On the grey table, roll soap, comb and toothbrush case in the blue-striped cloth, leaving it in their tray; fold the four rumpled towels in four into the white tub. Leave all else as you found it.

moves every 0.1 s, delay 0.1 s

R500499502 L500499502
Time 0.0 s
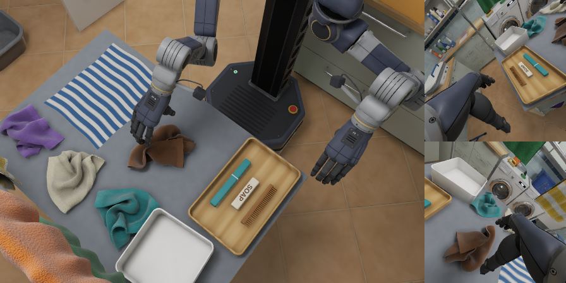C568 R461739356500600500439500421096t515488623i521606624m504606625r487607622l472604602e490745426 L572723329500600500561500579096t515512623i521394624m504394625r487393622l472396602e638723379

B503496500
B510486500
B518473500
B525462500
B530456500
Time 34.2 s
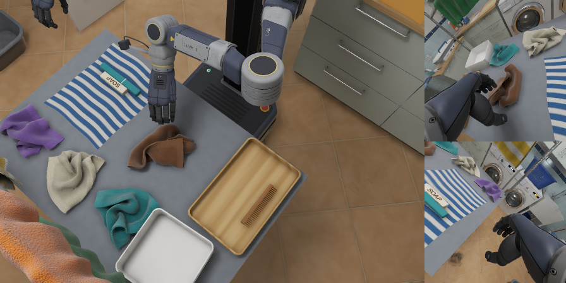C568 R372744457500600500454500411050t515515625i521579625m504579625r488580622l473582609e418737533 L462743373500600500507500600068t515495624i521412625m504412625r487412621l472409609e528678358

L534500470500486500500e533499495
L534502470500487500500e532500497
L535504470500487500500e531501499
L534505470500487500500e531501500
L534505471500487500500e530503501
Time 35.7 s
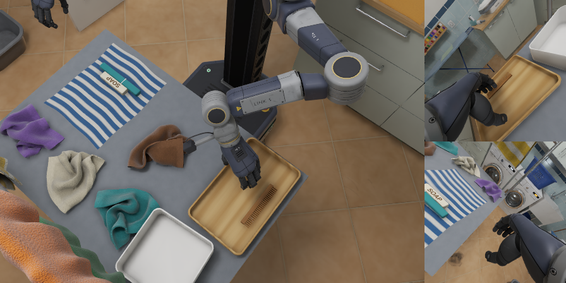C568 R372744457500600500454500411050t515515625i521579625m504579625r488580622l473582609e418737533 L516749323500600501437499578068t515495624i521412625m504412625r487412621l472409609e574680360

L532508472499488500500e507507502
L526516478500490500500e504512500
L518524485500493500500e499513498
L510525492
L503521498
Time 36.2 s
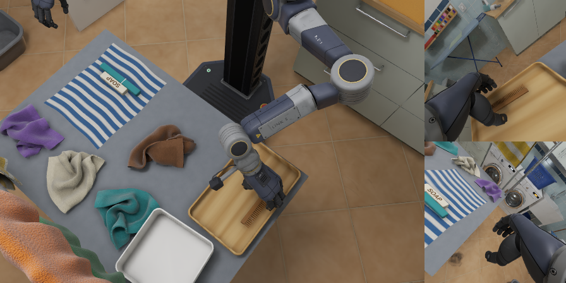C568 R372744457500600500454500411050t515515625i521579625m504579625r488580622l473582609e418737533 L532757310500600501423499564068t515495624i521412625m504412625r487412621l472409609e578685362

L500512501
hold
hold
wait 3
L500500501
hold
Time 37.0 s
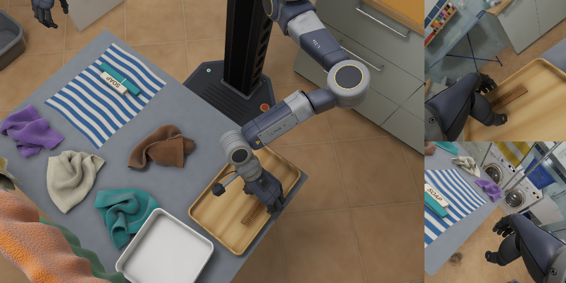C568 R372744457500600501454500411050t515515625i521579625m504579625r488580622l473582609e418737533 L532763309500600500422500563068t515495624i521412625m504412625r487412621l472409609e578688361

hold
L500499501
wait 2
Lt500502500i499497500m500505499r500501500
Lt500507500i498491500m500522491r500516496l501508502
Lt500513500i496486500m501540469r501539480l504532499
Lt500514498i495487498m502534459r502544456l507551478
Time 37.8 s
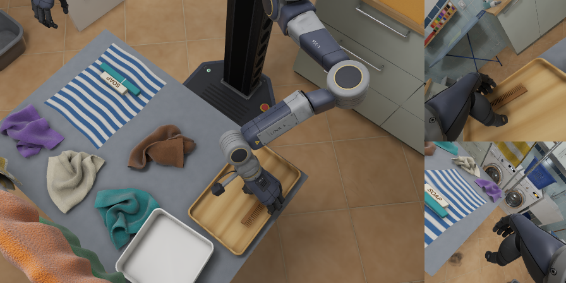C568 R372744457500600501454500411050t515515625i521579625m504579625r488580622l473582609e418737533 L532763310500600500422500563068t515499625i519405626m504428619r487423619l473415610e577688361

Lt500510498m502519462r502527453l505541454
Li498497499m501506480r501509469l502517458
Lm501501492l500499475
Lm500501498r501500496l500499494
Lm500500499l501500498
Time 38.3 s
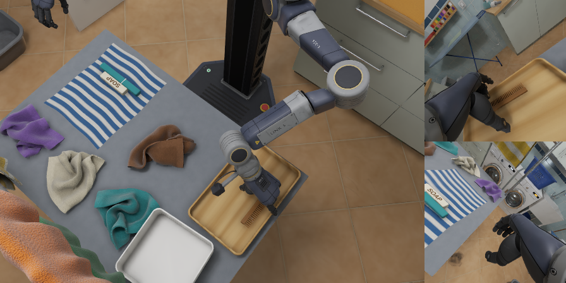C568 R372744457500600501454500411050t515515625i521579625m504579625r488580622l473582609e418737533 L532763310500600500422500563072t515512623i515394624m506456575r490460568l478461562e577688361

Ll501500498
Ll501500498
Ll500500499
Ll500499499
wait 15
L501501501t500496501i500504501
L502503501t500485501i500516501
L502504500t500484499i500517497
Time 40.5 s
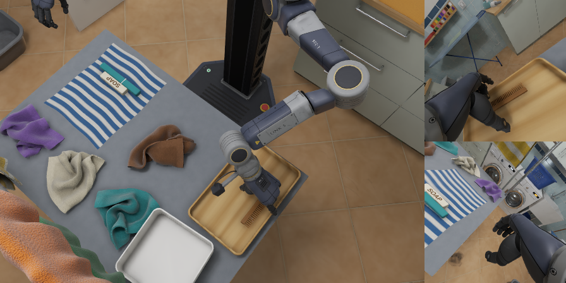C568 R372744457500600501454500411050t515515625i521579625m504579625r488580622l473582609e418737533 L532764310500600500423500563068t515510623i515398624m506456574r490460566l479461560e577688361

L501504500t500487495i500513493
L501504500t500489488i501513483
L501504500t501489485i501511486
L502504501499499500500t501492489i500503492
L502503501t500494493i500502498
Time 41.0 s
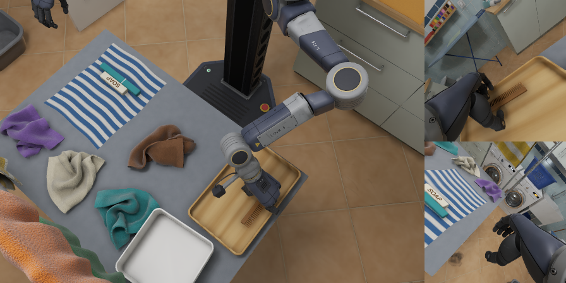C568 R372744457500600501454500411050t515515625i521579625m504579625r488580622l473582609e418737533 L532766309500600500422500563031t516486611i516424608m506456574r490460566l479461560e577690361

L501503500t499500500i500502499
L501504500t500498501i501506499m500500498r500500498l500500499
L501504500t500499499i500501500m500501500r499500500l500501500
L502503500i500499500m500500501l500500501
L501502501m500500501r500500501l500500501
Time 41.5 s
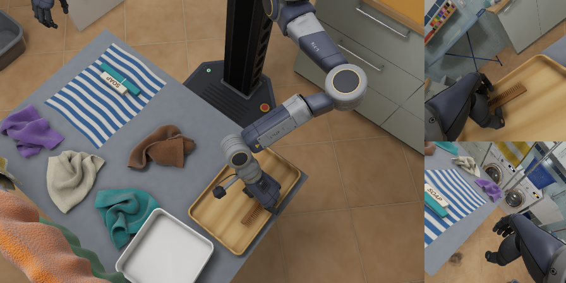C568 R372744457500600501454500411050t515515625i521579625m504579625r488580622l473582609e418737533 L533768309500600500422500563026t516482607i516426607m506457574r490460566l479461559e577691361

hold
hold
hold
L494503505
L488507510501500500500
L487509512e490504496
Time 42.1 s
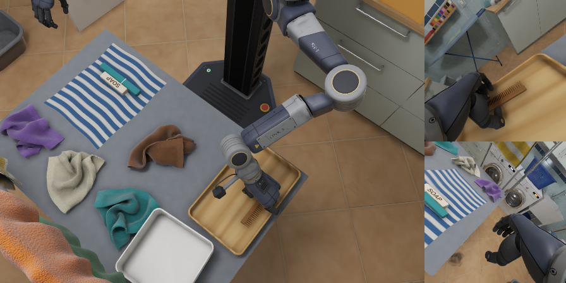C568 R372744457500600501454500411050t515515625i521579625m504579625r488580622l473582609e418737533 L532769310500600499422500562026t516482606i516425607m506456575r490460566l479461560e577692361

L489509510e489504496
L493507506
L498506503
L500506502
L500506501
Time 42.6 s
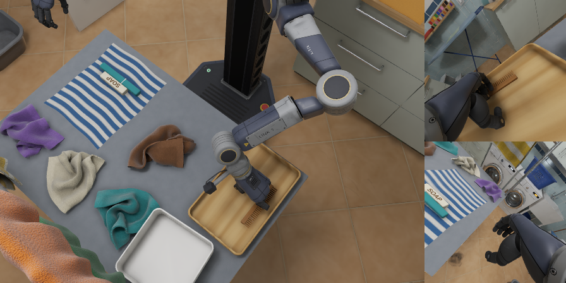C568 R372745457500600500454500411050t515515625i521579625m504579625r488580622l473582609e418736533 L527774314500600500422500562026t516482606i516425607m506456575r490460566l479461560e573695359

hold
Li500499501
hold
hold
L498501503
L495501505i499499502
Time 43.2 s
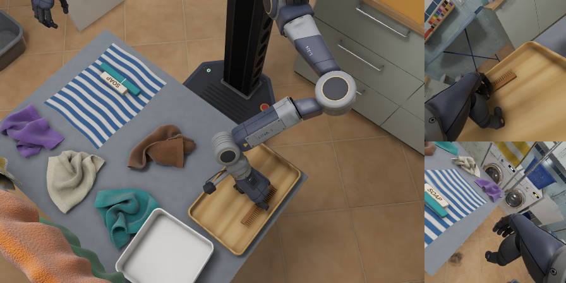C568 R372744457500600500454500411050t515515625i521579625m504579625r488580622l473582609e418736533 L527775314500600500422500562026t516482606i516425607m506456575r490460566l479461560e573696359

L493501506
L493502507
L493502507i500501501
L493501507
L494500506
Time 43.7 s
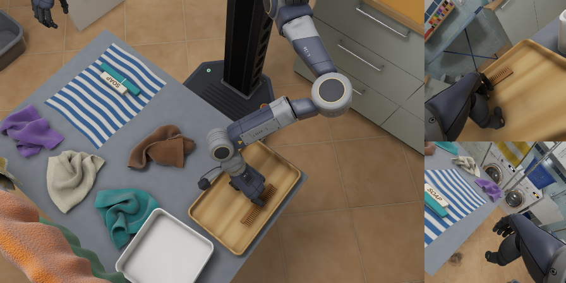C568 R372744457500600501454500411050t515515625i521579625m504579625r488580622l473582609e418736533 L523776317500600500422500563027t516482606i516424609m506456575r490460566l479461560e570697358

L495499506i500500499e495497498
L497500504e495496498
Le497499499
hold
hold
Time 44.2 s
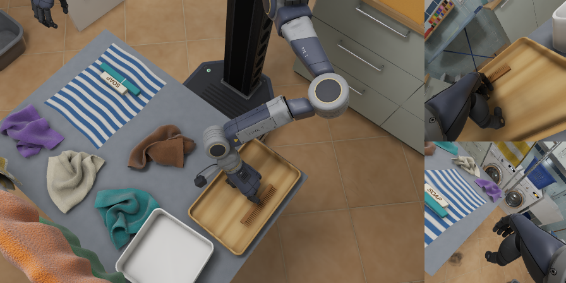C568 R372744457500600501454500411050t515515625i521579625m504579625r488580622l473582609e418737533 L521776318500600500422500563026t516482606i516424608m506456575r490460566l479461560e569696358

L503492498
L505485497
L507482496
L507482496
L507483496
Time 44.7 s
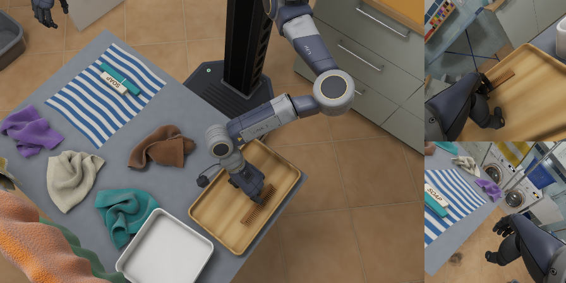C568 R372744457500600501454500411050t515515625i521579625m504579625r488580622l473582609e418737533 L523770317500600500422500562026t516482606i516424608m506456575r490460566l479461560e571694358

L506485496499501500500
L504491498
hold
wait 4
Lt501501504i500497506m500500504r500500501
Lt502508512i500488514m499496521r500503511l501501504
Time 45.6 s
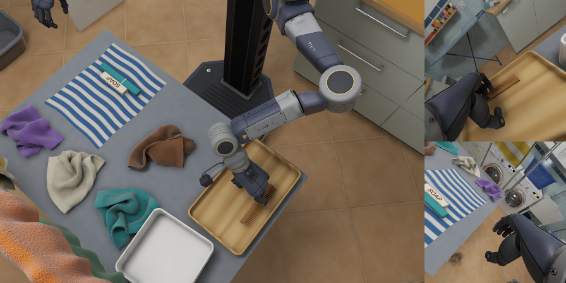C568 R372744457500600501454500411050t515515625i521579625m504579625r488580622l473582609e418737533 L525765315500600500422500563026t516482606i516424608m506456575r490460566l479461560e573690359

Lt498518516i501473514m498473542r498488540l501500525
Lt498526512i503476509m498448544r496454553l497476545
Lt498520505i505486502m499449526r497436539l492442538
Lt501511500m500468507r499449514l492438515
Lt500504499i502500500m500483500r501480500l496464498
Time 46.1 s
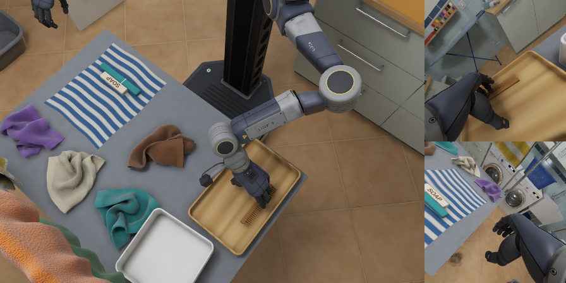C568 R372744457500600501454500411050t515515625i521579625m504579625r488580622l473582609e418737533 L525765315500600500422500563091t515508624i519394624m504411626r487420622l475437607e573690359

Lr501490498l500488495
Lt499496501i501502500m500504500r500500499l501502501
L502500499t500489501i500510500m500511499r500509499l501505502
L504500498t500492501i500509500m500511500l500504502
L505501498t500495500i500502499m500505500r500504500
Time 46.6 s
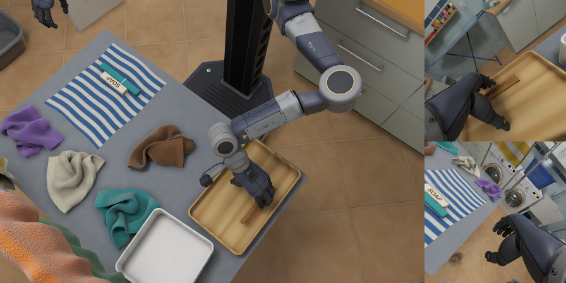C568 R372744457500600501454500411050t515515625i521579625m504579625r488580622l473582609e418737533 L525765315500600500423500563089t515507624i521403627m504402625r488400622l473403606e573690359

L504501498t500496500i500500499m500503500r500502500
L504501498t500496501i500499500m500501500
L505501497t500498500i500501500
L505501497t500496500i500501500m500502500
L504501498t500491500i500505500m500503500
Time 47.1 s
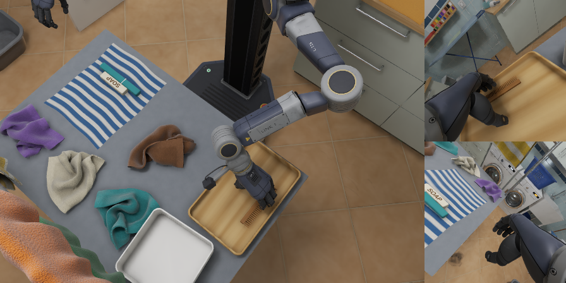C568 R372744457500600501454500411050t515515625i521579625m504579625r488580622l473582609e418737533 L527766313500600500423500563077t515499625i521406626m504407625r488407622l472406607e575691360

L504501498t500501500i500501500m500499500
L504501498i500499500m500499500e500498500
L504501498e500498500
L504500498e500500500
hold
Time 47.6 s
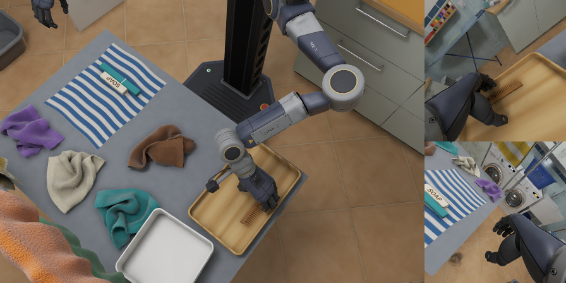C568 R372744457500600500454500411050t515515625i521579625m504579625r488580622l473582609e418737533 L529767312500600500422500563075t515498625i521408626m504408625r488407622l472406607e575691360

hold
hold
L500503501
L500507501
L500508501
L500508501501499501500
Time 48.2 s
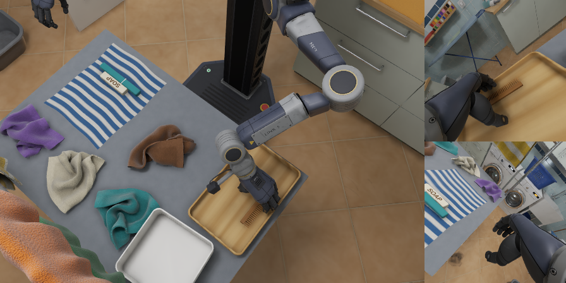C568 R372744457500600501454500411050t515515625i521579625m504579625r488580622l473582609e418737533 L529768312500600500422500563076t515499625i521408626m504408625r488407622l472406607e575692360

L500508501
L500507501
hold
Lm500499500
hold
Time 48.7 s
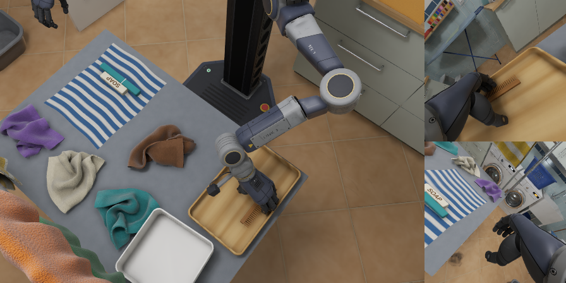C568 R372744457500600501454500411050t515515625i521579625m504579625r488580622l473582609e418737533 L529772312499600501422499562076t515499625i521408626m504408625r488407622l472406607e575694360

hold
Lt500494500i500507500m500508500r500508500l500508502
Lt500490500i500511500m500512500r500512500l500511502
Lt500490500i500510500m500512500r500512500l500512501
Lt500491500i500511500m500512500r500512500l500511500
Lt500491500i500511500m500512500r500512500l500511500
Lt500491500i500512500m500512500r500512500l500511500
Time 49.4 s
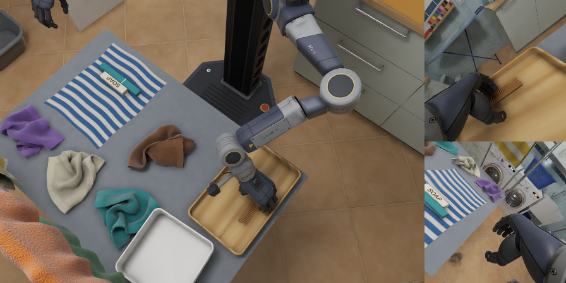C568 R372744457500600501454500411050t515515625i521579625m504579625r488580622l473582609e418737533 L529772312499600500422499562052t515488625i521420626m504422625r488421622l472421609e575694360

Lt500490500i500514500m500512500r500512500l500511500
Lt500489500i500512500r500511500l500510500
Lt500488500m500506500r500505500l500506500
Lt500497499i500503499m500501499r500505500l500505500
Lt500493498i500505498m500502499
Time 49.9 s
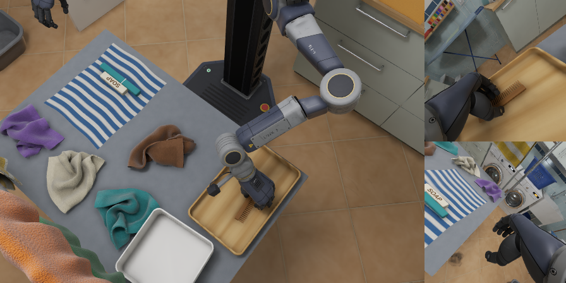C568 R372744457500600501454500411050t515515625i521579625m504579625r488580622l473582609e418737533 L529772312499600500422499562026t515477626i521436627m504437626r488439622l472437609e575694360

Lt501489496i500508497m500503498
Lt501487497r500502499
Lt501485497i500509498m500505499r500502499l500503500
Lt500490498i500507498m500503499
Lr500500501
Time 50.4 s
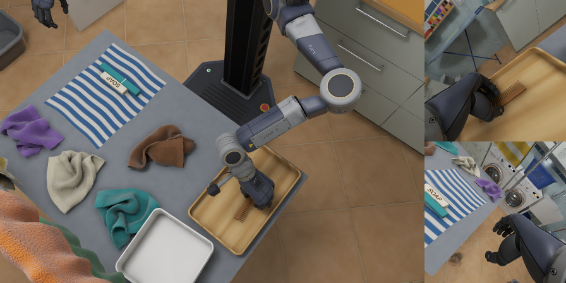C568 R372744457500600500454500411050t515515625i521579625m504579625r488580622l473582609e418737533 L529772312499600500422499562024t516476625i521436626m504438626r488442621l472441609e575694360

Lm500503499r500500501
L500500500
L500497501r500502499
L500494501
L501491500t501494499i499504500m500502500e499493499
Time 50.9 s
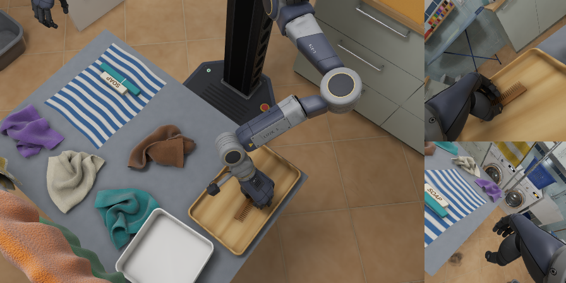C568 R372745457500600501454500411050t515515625i521579625m504579625r488580622l473582609e418737533 L529771312499600501422499562015t515471623i521441624m504440625r488443622l472443609e575694360

L501490500i499504499e500492500
L500490501t501492498m500503499e500495500
L500492501i500505498e500497500
Le500499500
hold
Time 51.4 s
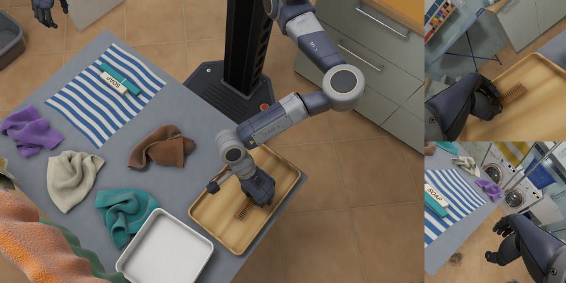C568 R372744457500600500454500411050t515515625i521579625m504579625r488580622l473582609e418736533 L529766312499600500422499563015t515470624i521441625m504440625r488444621l472443609e575691360

hold
L500502502
L498504503
L496505504
L496505504
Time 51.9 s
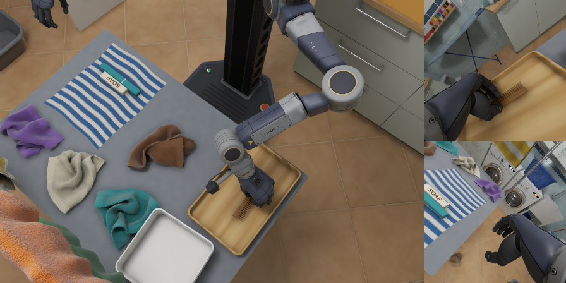C568 R372744457500600500454500411050t515515625i521579625m504579625r488580622l473582609e418736533 L528768312499600500422499562015t515470624i521442625m504439625r488444621l472443609e575692360

L496506504
L497505504
L497505504
L497504504
L498502503
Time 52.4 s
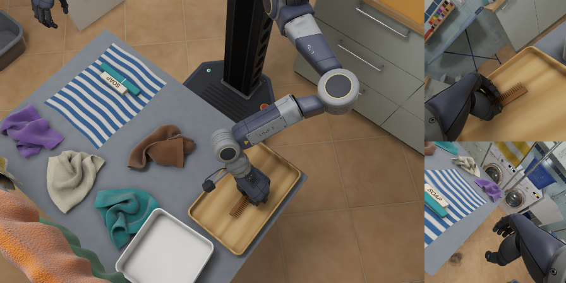C568 R372744457500600501454500411050t515515625i521579625m504579625r488580622l473582609e418736533 L526771314500600500422499562015t515470624i521442625m504439625r488444621l472443609e573694359

hold
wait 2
Lt501494498i500502499m501501499r500499500l500498500
Lt501502500i500494500m500494500r500491501l499491501
Lt500510501i500485501m500491500r500482501l500483500
Lt500513501i500484501m500486500r500486500
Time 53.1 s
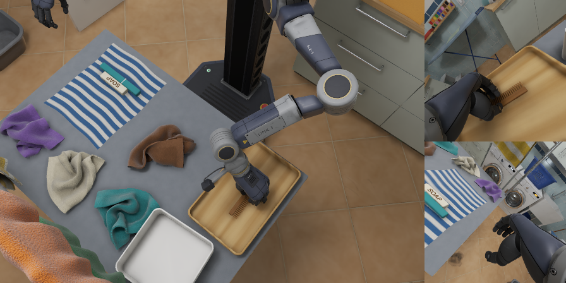C568 R372744457500600500454500411050t515515625i521579625m504579625r488580622l473582609e418736533 L525771314500600500422500562018t515470623i521439624m504436625r487438622l471437610e573694359

Lt500512501i500486501m500489501r500490500l501490500
Lt500506500i500494500m500493500r500494500l501493499
Lt500502500i500498500
hold
Ll500499500
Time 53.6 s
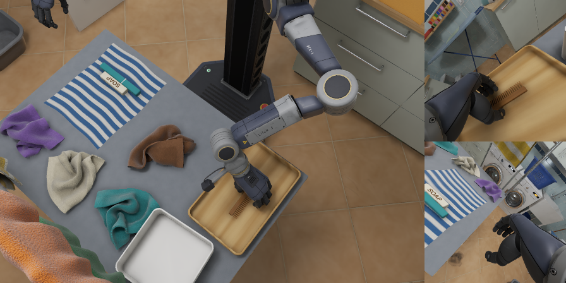C568 R372744457500600501454500411050t515515625i521579625m504579625r488580622l473582609e418736533 L525771314499600501422499562046t515484624i521423626m504423625r487423622l473421609e573694359

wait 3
L500496501
L499492502e498494499
L498490502e498492498
L498491503
L499495502
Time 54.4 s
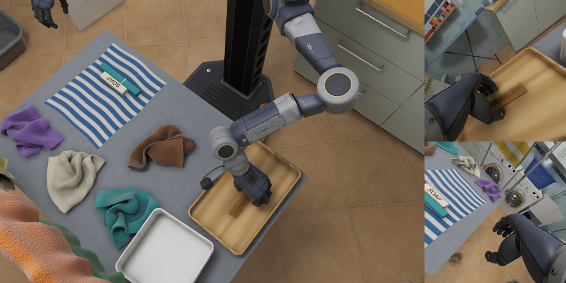C568 R372744457500600501454500411050t515515625i521579625m504579625r488580622l473582609e418737533 L524768315499600500422499562046t515484624i521423626m504423625r487423622l472421609e573692359

hold
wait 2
Li500499500m500501500
Lt500506501i499492501m500509497r500505498l500501500
Lt500517501i497482501m501525480r501520487l503516497
Lt500523500i495477499m502531460r502536465l506536482
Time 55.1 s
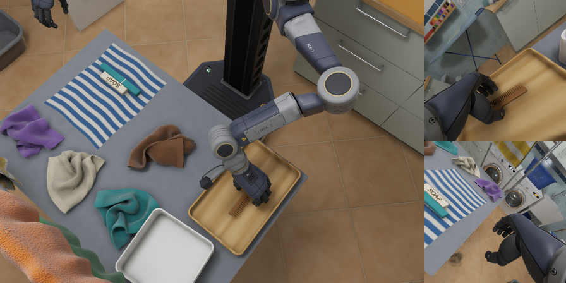C568 R372744457500600501454500411050t515515625i521579625m504579625r488580622l473582609e418737533 L524768315499600500422499562047t515485625i521420626m504426624r487424621l472421609e573692359

Lt500522498i495481497m502520461r502528456l506538460
Li497490497m501507473r502513461l504520456
Lr501502479l501504472
Lm500501494r500500492l500499492
Ll500500498
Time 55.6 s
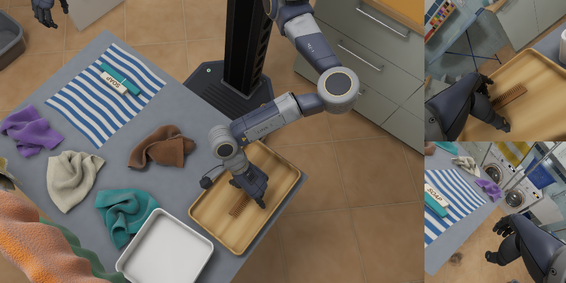C568 R372744457500600501454500411050t515515625i521579625m504579625r488580622l473582609e418737533 L524768315499600501422499562071t515512623i515395624m506456577r490460569l479462563e573692359

Lt500490502i500511502r500500499l500500498
L501500501t500484501i500517500
L501501501t500486499i500515497
L500502501t500490494i500512488
L500502500t500490489i501512484
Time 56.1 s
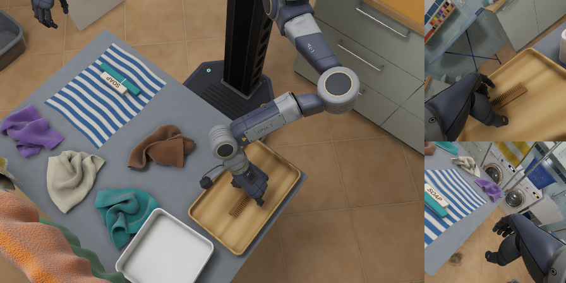C568 R372744457500600501454500411050t515515625i521579625m504579625r488580622l473582609e418737533 L524768315499600501422499563048t515498624i515411624m506457574r490460566l479461560e573692359

L501502500t501489484i501510487
L501502501t501490488i501503494
L501502501t500495493i500502499
L500502501t500497498i500501500
Li501503499
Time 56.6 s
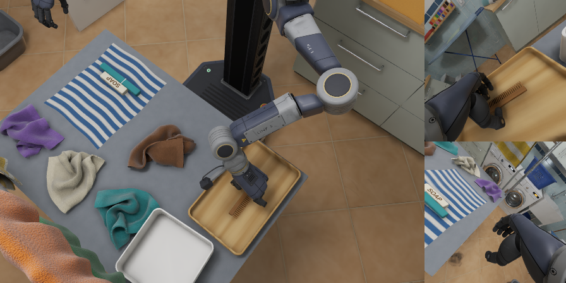C568 R372744457500600501454500411050t515515625i521579625m504579625r488580622l473582609e418737533 L524769315499600501422499562027t516483607i516424608m506457574r490460566l479461560e572693359

L500501501i500501500
L501502500
L501502500
Li500499500
hold
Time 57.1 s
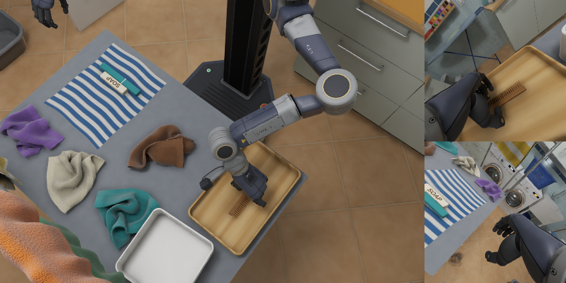C568 R372744457500600501454500411050t515515625i521579625m504579625r488580622l473582609e418737533 L524770315499600501422499562025t516481607i516426608m506457574r490460566l479461560e572693359

hold
L501503501
L501506501
L501507500
L501507500
L501507501499499499500
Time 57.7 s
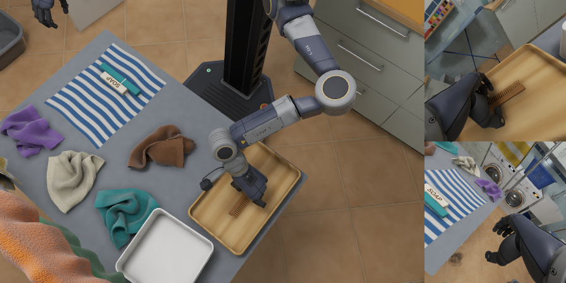C568 R372744457500600501454500411050t515515625i521579625m504579625r488580622l473582609e418737533 L524773315499600500422499563025t516481607i516425608m506457574r490460566l479461560e572695359

L501507501
L501507500
L500506500
L500503501
hold
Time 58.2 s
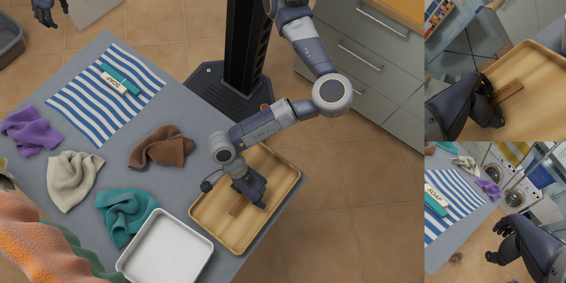C568 R372744457500600501454500411050t515515625i521579625m504579625r488580622l473582609e418737533 L524777315500600500421500562025t516481607i516425608m506457574r490460566l479461560e571697359

hold
Lt500495500i500505500
hold
Li501505500
Li501505500
Li501505500
